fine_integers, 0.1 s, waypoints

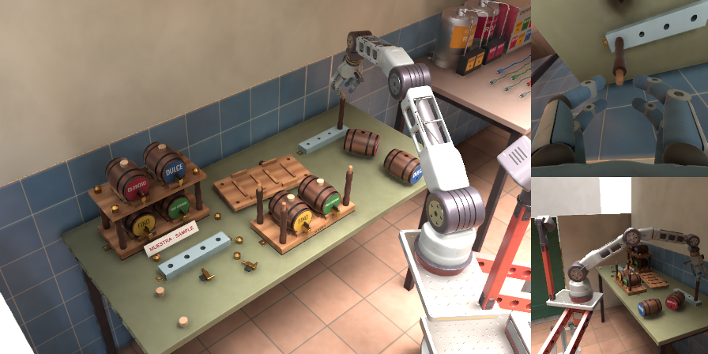R 480 -795 219, 10 -29 -95, 94 35 -1, 36, tips 19 -26 147, 18 26 147, -18 26 146, -18 -26 146. Base. Camera 925 1134 1329, -5 -78 -63, -100 6 0
48046,-79460,21946,16326,23669,-2646,3613,1862,-2607,14691,1842,2606,14682,-1842,2614,14643,-1842,-2600,14629,0,0,0

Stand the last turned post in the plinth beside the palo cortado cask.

48475,-79897,19800,16324,23672,-2643,3635,1868,-2615,14721,1842,2588,14684,-1842,2647,14650,-1842,-2632,14636,8,3,1
